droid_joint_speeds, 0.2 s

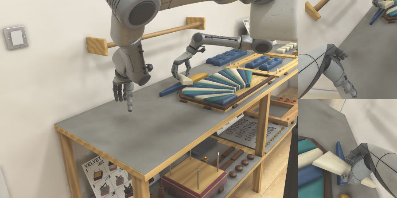R joints 26 26 -27 87 51 -64 -27, 654 -176 897, 0 1 -100, 57 82 0, 33, tips 14 25 134, 25 74 135, 6 74 135, -12 74 131. L joints 29 88 -79 118 9 -18 70, 481 400 973, 0 0 -100, -91 42 0, 104, tips 9 10 133, 25 -112 135, 6 -113 135, -11 -113 131. Torso joints 910. Base. Camera -320 1060 1403, 66 -65 -38, -72 -69 -7

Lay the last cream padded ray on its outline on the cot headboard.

[0.00, 0.03, 0.00, 0.01, 0.07, -0.02, -0.07, 0.82, 0.000, 0.000, 0.000, 0.000, 0.000, 0.000, 0.000, 0.000, 0.000, 0.000, 0.000, 0.000, 0.00, 0.00, 0.00, 0.00, 0.00, 0.00, 0.00, 0.00, 0.000, 0.000, 0.000, 0.000, 0.000, 0.000, 0.000, 0.000, 0.000, 0.000, 0.000, 0.000, 0.000, 0.000, 0.000, 0.00]
